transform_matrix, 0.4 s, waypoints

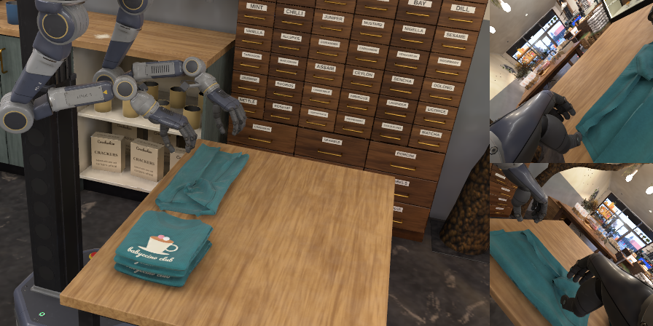R 349 -53 921, 24 4 -97, 93 28 24, 34, tips 15 23 124, 21 71 126, 4 72 125, -13 72 122, -28 74 109. L 431 177 902, 23 -3 -97, -93 29 -23, 34, tips 15 -23 124, 21 -72 125, 4 -71 125, -13 -72 122, -28 -74 109. Base. Camera 884 -1492 1642, -20 87 -44, 96 27 9
right matrix: -0.284 0.930 0.235 0.349 0.958 0.283 0.037 -0.053 -0.032 0.236 -0.971 0.921; gripper: 0.034; thumb: 0.015 0.023 0.124; index: 0.021 0.071 0.126; middle: 0.004 0.072 0.125; ring: -0.013 0.072 0.122; little: -0.028 0.074 0.109
left matrix: -0.287 -0.929 0.233 0.431 -0.957 0.287 -0.033 0.177 -0.036 -0.233 -0.972 0.902; gripper: 0.034; thumb: 0.015 -0.023 0.124; index: 0.021 -0.072 0.125; middle: 0.004 -0.071 0.125; ring: -0.013 -0.072 0.122; little: -0.028 -0.074 0.109
base: 0.000 0.000 0.000

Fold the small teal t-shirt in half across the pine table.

right matrix: -0.664 0.731 0.159 0.345 0.746 0.662 0.068 0.017 -0.055 0.164 -0.985 0.927; gripper: 0.035; thumb: 0.015 0.022 0.124; index: 0.021 0.072 0.126; little: -0.028 0.075 0.109
left matrix: -0.688 -0.711 0.145 0.453 -0.723 0.688 -0.056 0.188 -0.059 -0.143 -0.988 0.903; thumb: 0.015 -0.022 0.124; ring: -0.013 -0.073 0.122
